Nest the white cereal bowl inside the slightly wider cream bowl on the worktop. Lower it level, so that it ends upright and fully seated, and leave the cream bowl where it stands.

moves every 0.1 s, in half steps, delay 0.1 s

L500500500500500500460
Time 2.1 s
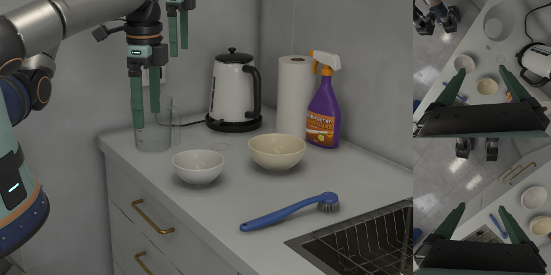C521 R471592507500600500525500597080e422546457 L481584608499600500525500597080e413541617

L498510484502504499460
L497524461505510497460
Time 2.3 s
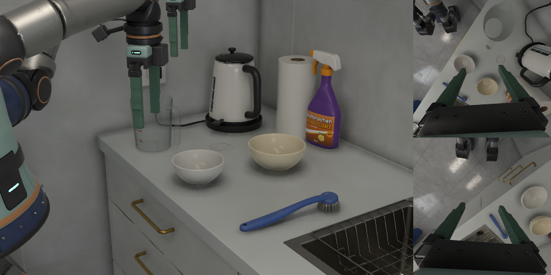C521 R471592507500600500525500597080e422546457 L481584608499600500525500597073e413541617

L496538439509516496462e497504507
L497550426513520494500e505508507
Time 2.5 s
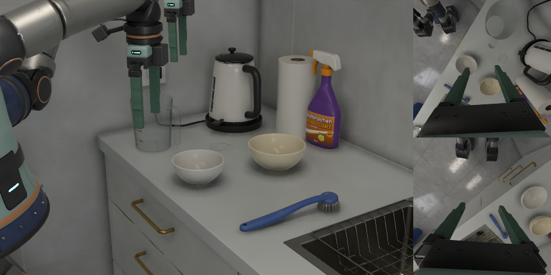C521 R471592507500600500525500597080e422546457 L481587602501600503530497595055e412541617

L496560422511522492500e510506503
L493562421511524492500e518510502
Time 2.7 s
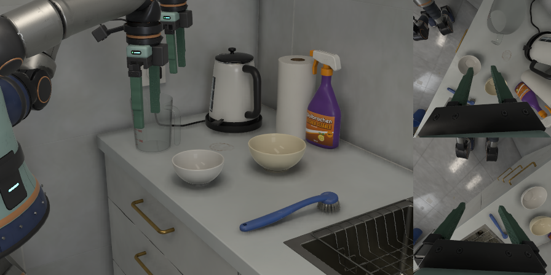C521 R471592507500600500525500597080e422545457 L481594594504600508537492592037e413542617

L493566424510524493500e525506494
L495570427510524493500e535506490
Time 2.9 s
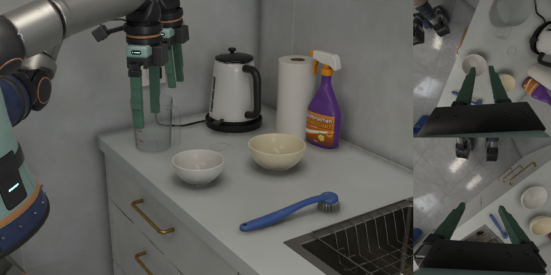C521 R471592507500600500525500597080e422546457 L480600585507599512545486588030e414543617

L497572431511522492500e541504485
L497576433510522493500e549508480
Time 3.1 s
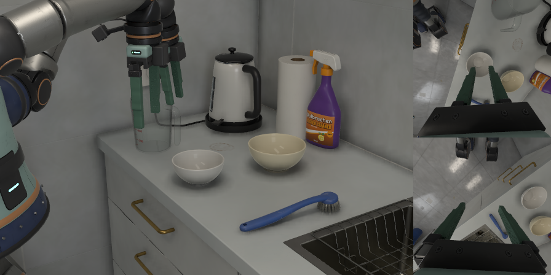C521 R471592507500600500525500597080e422546457 L479608577511598515552481583030e418543616

L498582438510524493500e556514475
L499586444511524492500e566524475
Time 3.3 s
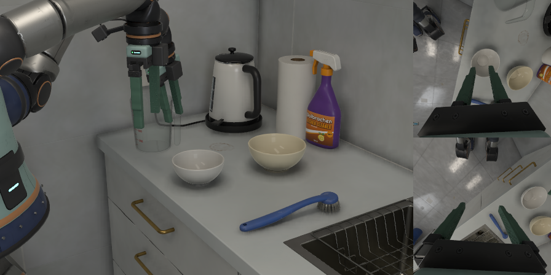C521 R471592507500600500525500597080e422545457 L479617570515597518559476578030e423543614

L503582456508518494500e566534483
L506572474503510498500e552536487
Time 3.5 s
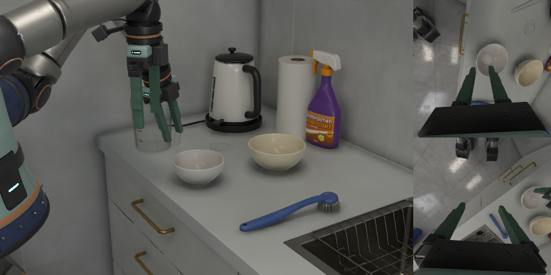C521 R471592507500600500525500597080e422546457 L479624566519596521563472572030e431546611

L506556488502506499500e537532496
L505536497e522526504
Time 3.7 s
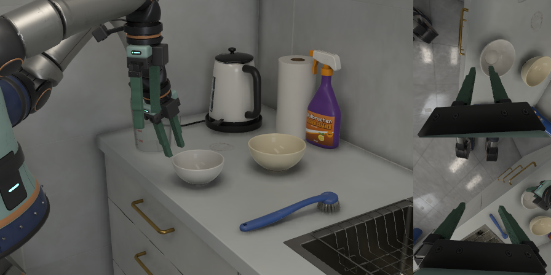C521 R471592507500600500525500597080e422546457 L479634562520595522566470569030e437549609

L503518500e510516507
hold
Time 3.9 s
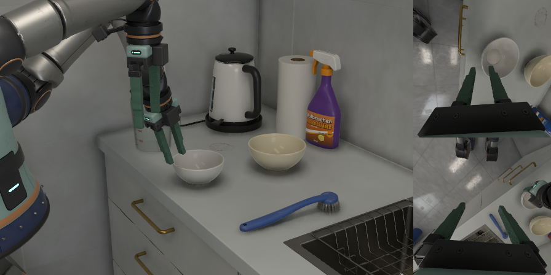C521 R471592507500600500525500597080e422546457 L480636562521595522567469568030e440552609

hold
L501504502
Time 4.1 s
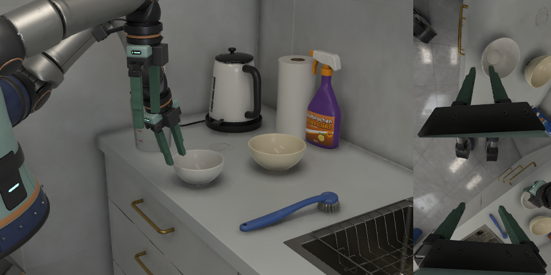C521 R471592507500600500525500597080e422546457 L480637562521595522567470568030e440553609

L509524509
L515544514
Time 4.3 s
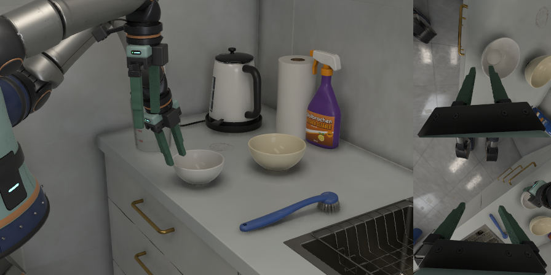C521 R471592507500600500525500597080e422546457 L480638563521595522567470568030e440553609

L513542511499500498500
L507526507
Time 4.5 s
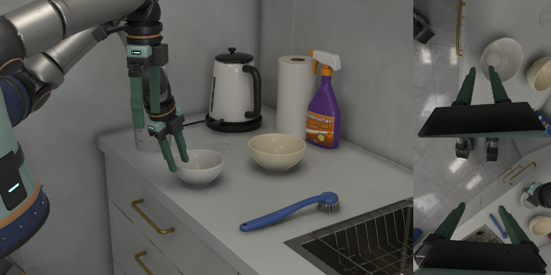C521 R471592507500600500525500597080e422546457 L482642564521595522567470568030e442555609

L502512503
hold
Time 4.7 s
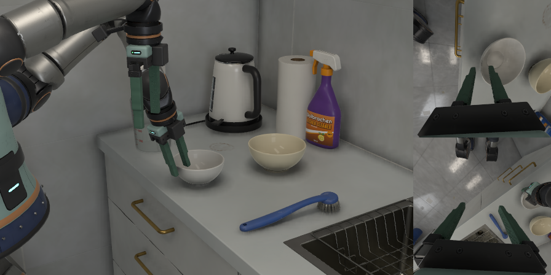C521 R471592507500600500525500597080e422546457 L482646565521595522566469568030e442556610

hold
hold
L499498498500500500470
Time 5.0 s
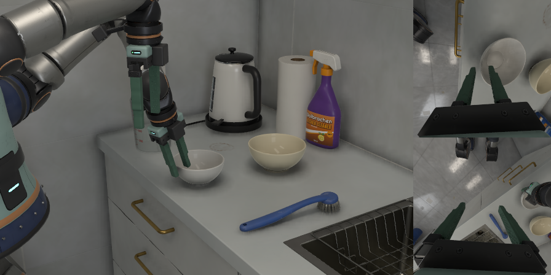C521 R471592507500600500525500597080e422546457 L482646565521595522566469568030e443556610

hold
L499498498
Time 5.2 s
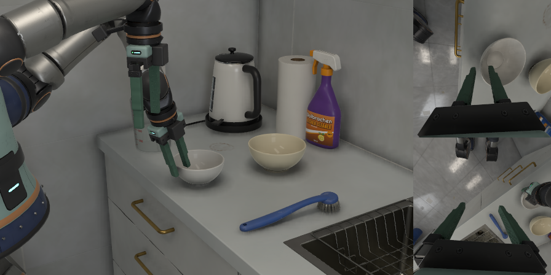C521 R471592507500600500525500597080e422546457 L482646565521595522566469568025e443556610

hold
hold
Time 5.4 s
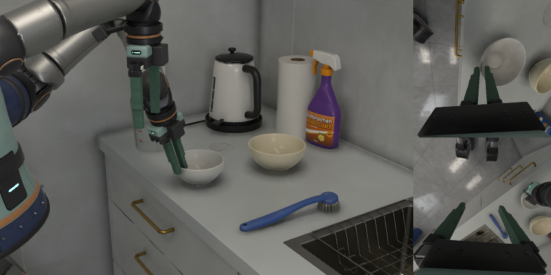C521 R471592507500600500525500597080e422546457 L482646565521595522566469568007e443556609

L500498500
L500484500
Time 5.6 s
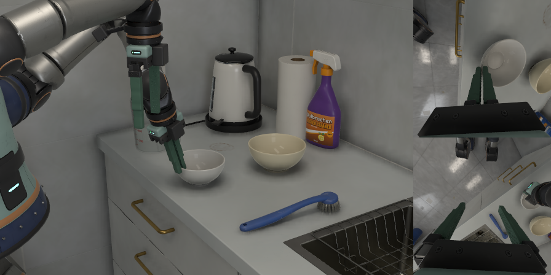C521 R471592507500600500525500597080e422546457 L482646565521595522566470568004e442556609

L503466500
L510444503
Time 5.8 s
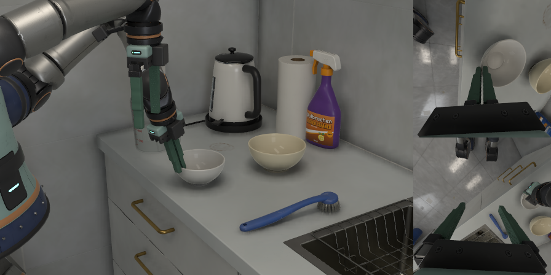C521 R471592507500600500525500597080e422546457 L482645565521595522566470568003e442556610

L517428507
L528428512
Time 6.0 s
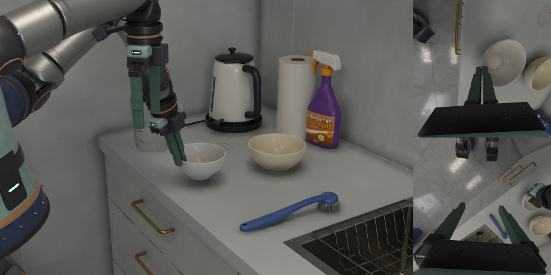C521 R471592507500600500525500597080e422546457 L483639565521595521566470569003e440554611

L535440515
L524468510
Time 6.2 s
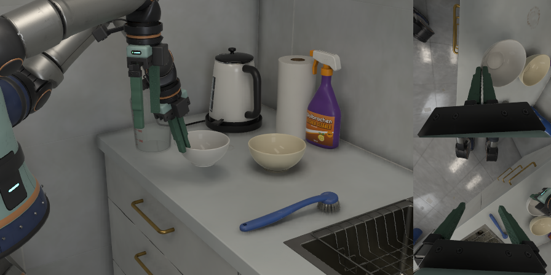C521 R471592507500600500525500597080e422546457 L486631566521595521566470569003e438553612

hold
L501498502
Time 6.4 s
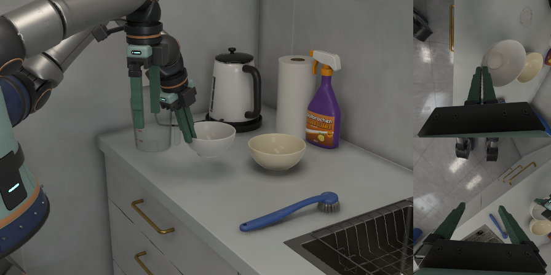C521 R471592507500600500525500597080e422546457 L489627567521596521567470568003e437552612

hold
L504498502
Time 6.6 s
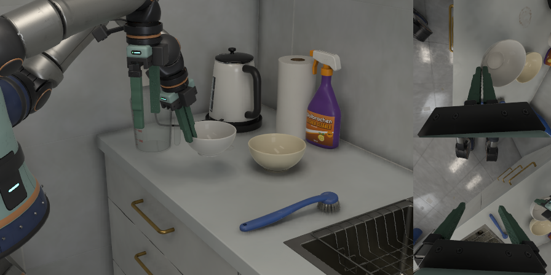C521 R471592507500600500525500597080e422546457 L489627567521595521567470568003e437552612

L523490508
L544482518
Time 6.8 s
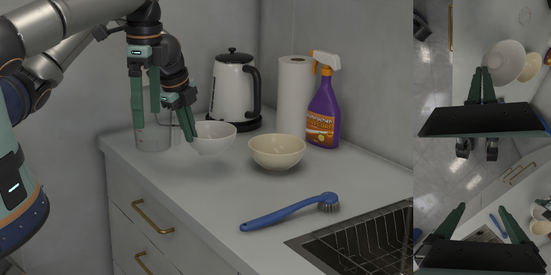C521 R471592507500600500525500597080e422546457 L489627568521595521567470568003e437552612

L565478525500500497500
L579480532
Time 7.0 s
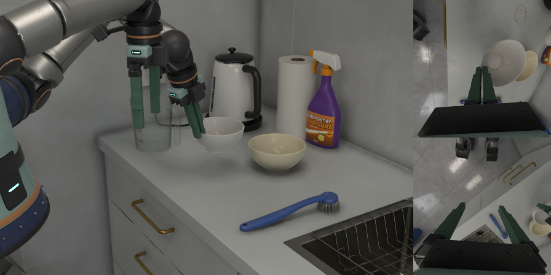C521 R471592507500600500525500597080e422546457 L496625570521595521567470568003e438553611

L586486535502500496500
L589492535
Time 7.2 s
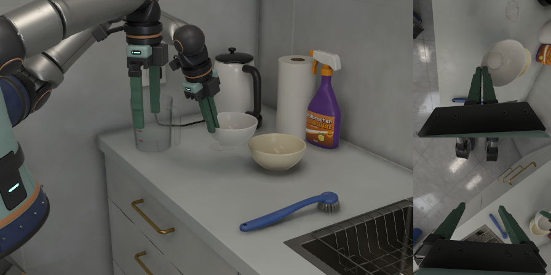C521 R471592507500600500525500597080e422546457 L502623573521595521566470568003e440553610

L588496534502500496500
L585502533
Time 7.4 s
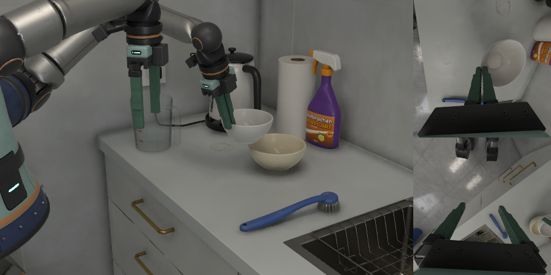C521 R471592507500600500525500597080e422546457 L515623578522595521566469568003e443555607

L577508529501500494500
L563512524
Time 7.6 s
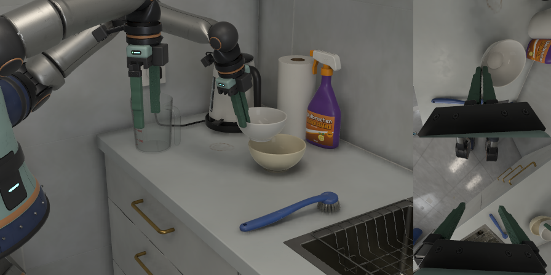C521 R471592507500600500525500597080e422546457 L524623582523595522566469568003e447557604

L544510518
L527508510
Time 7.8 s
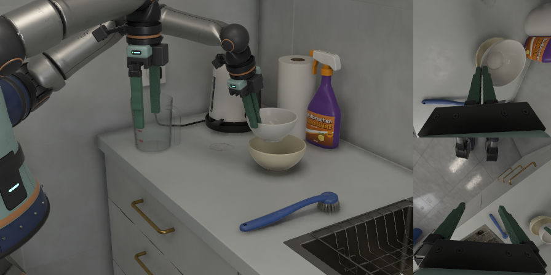C521 R471592507500600500525500597080e422546457 L530625584524595522566468568003e450559601

L512504504
hold
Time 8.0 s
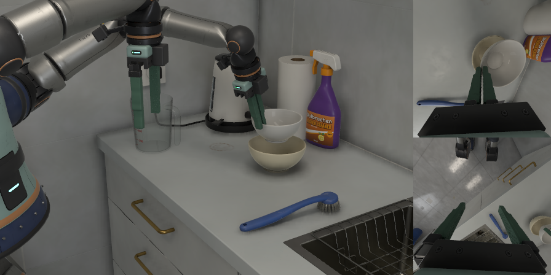C521 R471592507500600500525500597080e422546457 L532626585524595522565468568003e452560600

hold
L500516500
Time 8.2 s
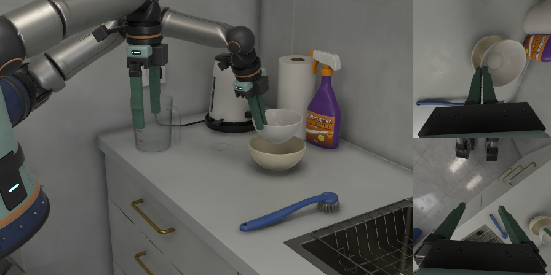C521 R471592507500600500525500597080e422546457 L532626585524595522565468568003e452561600

L501534502
L501544502
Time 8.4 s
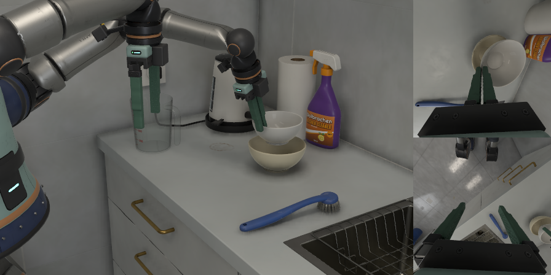C521 R471592507500600500525500597080e422546457 L532627585524595522565467568003e452561600

L500542500
L500538500502500499500
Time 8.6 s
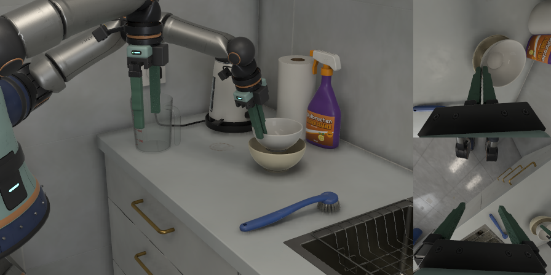C521 R471592507500600500525500597080e422546457 L532634585524595522565468568003e453563600

L500530500
L500520500
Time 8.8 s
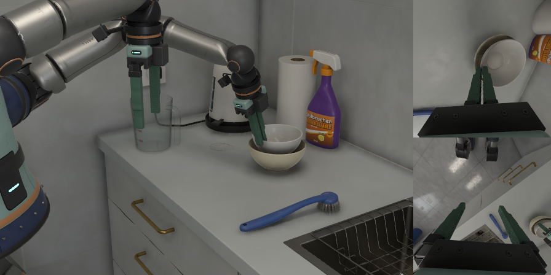C521 R471592507500600500525500597080e422546457 L532637586524594522565467568003e454564600

L500510500
hold
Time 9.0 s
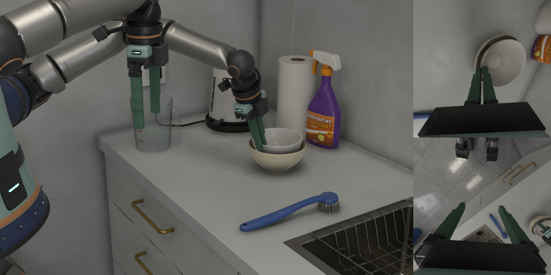C521 R471592507500600500525500597080e422546457 L532640586524594522565467568003e454565600

hold
hold
L500500500500500500536
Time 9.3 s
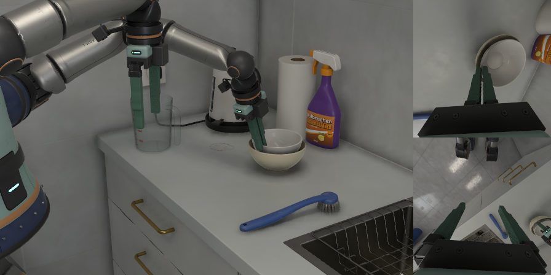C521 R471592507500600500525500597080e422546457 L532640586524594522565467568003e454565600

hold
hold
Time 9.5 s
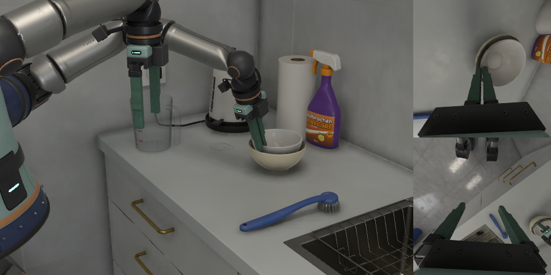C521 R471592507500600500525500597080e422546457 L532640586524594522565467568004e454566600

hold
hold
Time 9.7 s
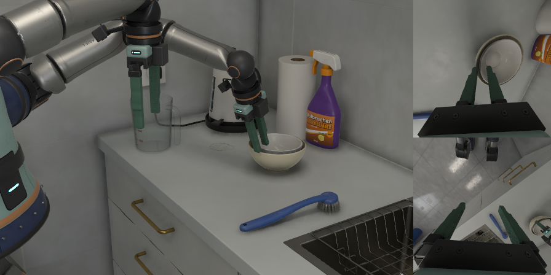C521 R471592507500600500525500597080e422546457 L532640586524594522565467568026e454566600

hold
hold
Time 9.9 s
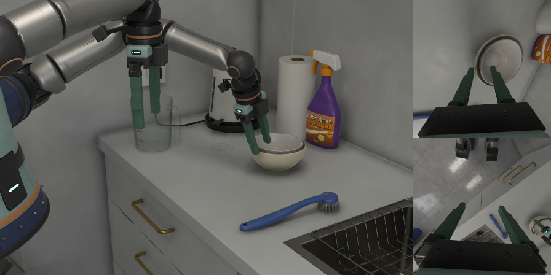C521 R471592507500600500525500597080e422546457 L532640586524594522565467568039e454565600

hold
L498490497
L493470493
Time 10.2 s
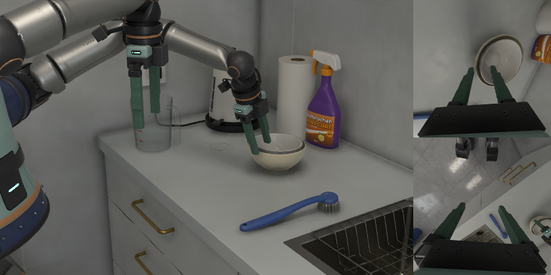C521 R471592507500600500525500597080e422546457 L532640586524594522565467568039e454565600

L489448491
L486428490
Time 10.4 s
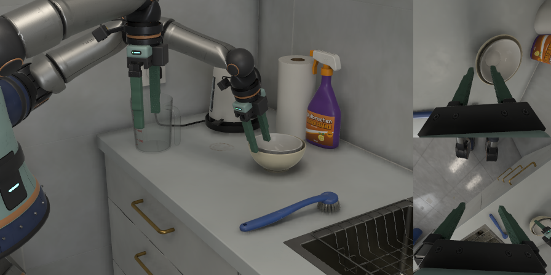C521 R471592507500600500525500597080e422546457 L532637585524594522565467568039e454564600

L487420489
L490420490
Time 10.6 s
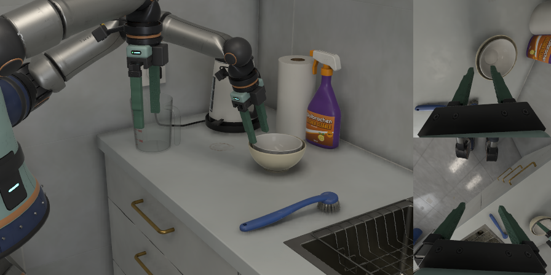C521 R471592507500600500525500597080e422546457 L530630584524594522565467568039e452561601

L493434493
L496450498
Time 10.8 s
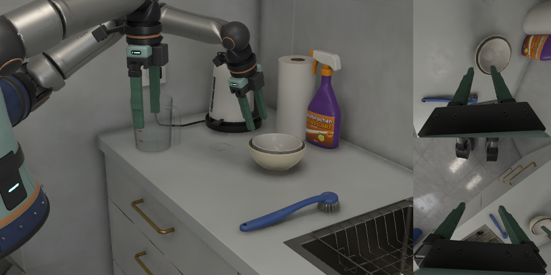C521 R471592507500600500525500597080e422546457 L529621583524594522565467568039e450558600

L497470500
L500486500
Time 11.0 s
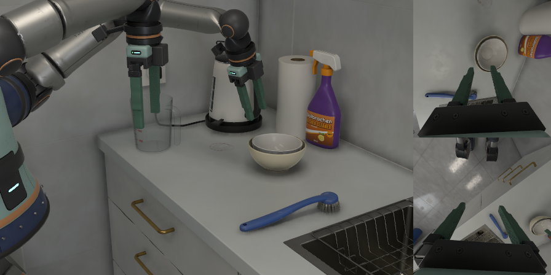C521 R471592507500600500525500597080e422546457 L529615582524594522565467568039e449556599

L500498500
hold
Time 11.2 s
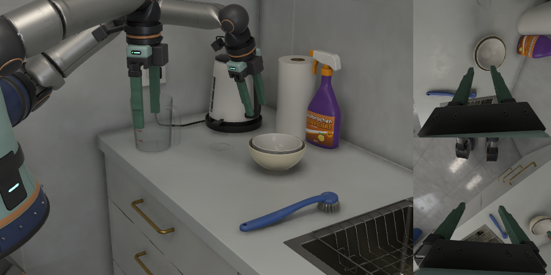C521 R471592507500600500525500597080e422546457 L529613582524594522565467568039e449555599

hold
hold
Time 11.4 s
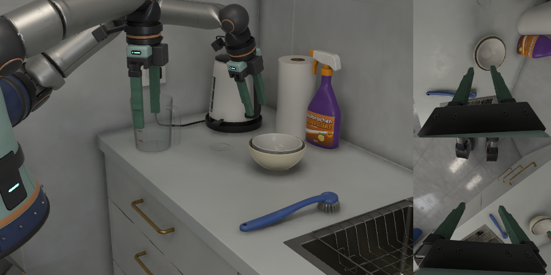C521 R471592507500600500525500597080e422546457 L529613582524594522565467568039e449555599

hold
hold
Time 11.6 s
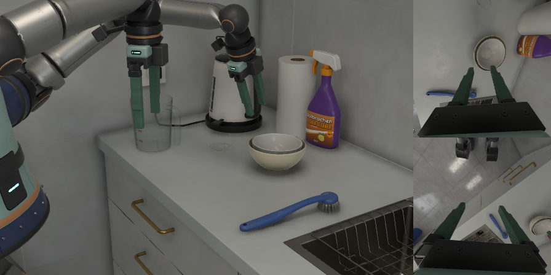C521 R471592507500600500525500597080e422546457 L529613582524594522565467568039e449555599

hold
hold
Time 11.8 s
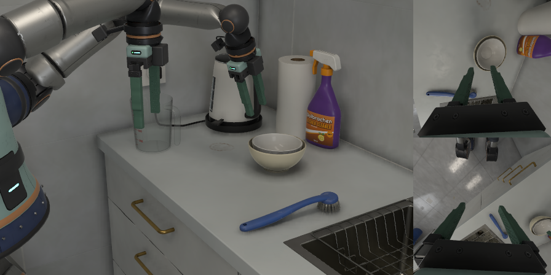C521 R471592507500600500525500597080e422546457 L529613582524594522565467568039e449555599

hold
hold
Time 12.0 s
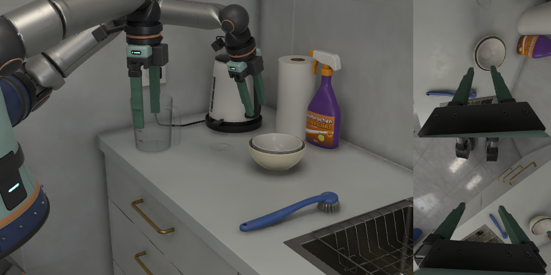C521 R471592507500600500525500597080e422546457 L529613582524594522565467568039e449555599

done
